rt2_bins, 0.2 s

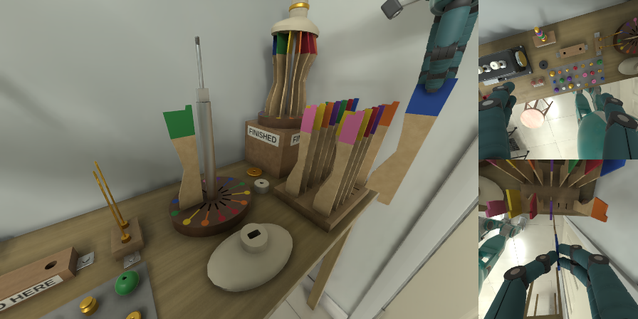R 359 -412 1051, -10 -13 -99, 40 -91 8, 0, tips 0 -8 145, 12 7 146, -12 7 146. L 340 322 1127, 1 -1 -100, 0 -100 1, 126, tips 0 75 145, 12 -74 147, -12 -74 147. Base. Head -19 27. Camera 194 -30 1055, 84 -29 -45, -32 -95 0

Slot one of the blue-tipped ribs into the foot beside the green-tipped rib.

0 108 153 130 126 128 150 254 128 128 128 128 128 128 128 128 128 128 128 128 128 128 128 0 128 128 128 128 128 128 128 128 128 128 128 128 128 128
